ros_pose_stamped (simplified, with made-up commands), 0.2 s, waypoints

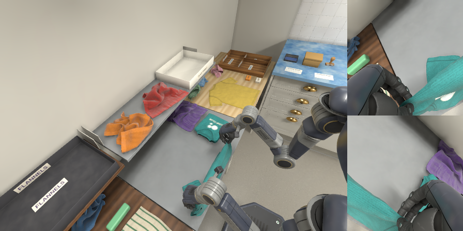R 404 -158 174, -24 0 -97, 97 0 -24, 0, tips 16 43 122, 21 58 125, 4 57 125, -12 53 122, -28 55 109. L 405 206 174, -24 0 -97, -97 0 24, 1, tips 16 -41 123, 21 -58 125, 4 -57 125, -13 -52 122, -27 -54 109. Base. Camera 299 446 978, 43 -56 -71, -84 -54 -8
right_pose: {position: {x: 0.4037, y: -0.1582, z: 0.1741}, orientation: {x: -0.703, y: -0.700, z: 0.086, w: 0.086}}
right_gripper: {position: 0.0000}
right_thumb: {thumb_x: 0.0164, thumb_y: 0.0431, thumb_z: 0.1218}
right_index: {index_x: 0.0211, index_y: 0.0580, index_z: 0.1250}
right_middle: {middle_x: 0.0043, middle_y: 0.0569, middle_z: 0.1248}
right_ring: {ring_x: -0.0125, ring_y: 0.0535, ring_z: 0.1218}
right_little: {little_x: -0.0281, little_y: 0.0547, little_z: 0.1091}
left_pose: {position: {x: 0.4047, y: 0.2057, z: 0.1737}, orientation: {x: 0.701, y: -0.703, z: -0.087, w: 0.086}}
left_gripper: {position: 0.0009}
left_thumb: {thumb_x: 0.0164, thumb_y: -0.0415, thumb_z: 0.1225}
left_index: {index_x: 0.0207, index_y: -0.0576, index_z: 0.1253}
left_middle: {middle_x: 0.0043, middle_y: -0.0571, middle_z: 0.1246}
left_ring: {ring_x: -0.0126, ring_y: -0.0522, ring_z: 0.1216}
left_little: {little_x: -0.0272, little_y: -0.0542, little_z: 0.1094}
base: {forward: 0.0000, left: 0.0000, turn_left: 0.000}

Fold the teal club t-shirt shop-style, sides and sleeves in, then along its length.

right_pose: {position: {x: 0.4075, y: -0.1585, z: 0.1667}, orientation: {x: -0.704, y: -0.700, z: 0.086, w: 0.086}}
right_thumb: {thumb_x: 0.0164, thumb_y: 0.0518, thumb_z: 0.1186}
right_index: {index_x: 0.0200, index_y: 0.0496, index_z: 0.1220}
right_middle: {middle_x: 0.0044, middle_y: 0.0541, middle_z: 0.1236}
right_little: {little_x: -0.0280, little_y: 0.0547, little_z: 0.1091}
left_pose: {position: {x: 0.4085, y: 0.2053, z: 0.1661}, orientation: {x: 0.701, y: -0.703, z: -0.087, w: 0.085}}
left_gripper: {position: 0.0000}
left_thumb: {thumb_x: 0.0170, thumb_y: -0.0527, thumb_z: 0.1182}
left_index: {index_x: 0.0203, index_y: -0.0486, index_z: 0.1222}
left_middle: {middle_x: 0.0044, middle_y: -0.0538, middle_z: 0.1231}
left_ring: {ring_x: -0.0126, ring_y: -0.0521, ring_z: 0.1216}
left_little: {little_x: -0.0271, little_y: -0.0542, little_z: 0.1094}
base: {forward: -0.0001, left: 0.0001, turn_left: 0.000}
